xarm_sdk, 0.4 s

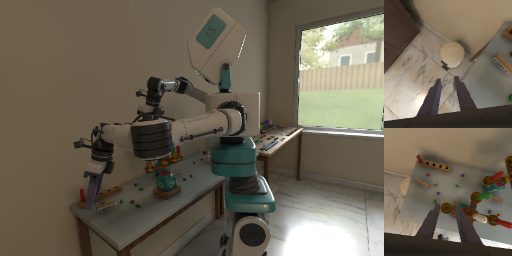R 445 2 337, 28 -13 -95, -43 -90 -1, 41. L 539 322 171, 29 8 -95, 26 -97 0, 33. Base. Camera 73 907 528, 16 -97 -16, -99 -16 -4
right.set_servo_cartesian([444.8, 1.7, 336.7, -179.6, -17.9, -25.6])
right.set_gripper_position(270)
left.set_servo_cartesian([539.3, 321.9, 171.4, 179.9, -17.7, 15.0])
left.set_gripper_position(218)
base.move(0.0, 0.0, 0.0)

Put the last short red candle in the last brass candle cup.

right.set_servo_cartesian([444.7, 1.8, 364.5, -179.8, -17.9, -25.5])
left.set_servo_cartesian([539.5, 321.8, 171.6, 179.9, -17.7, 15.0])
base.move(0.0, -0.1, 0.0)
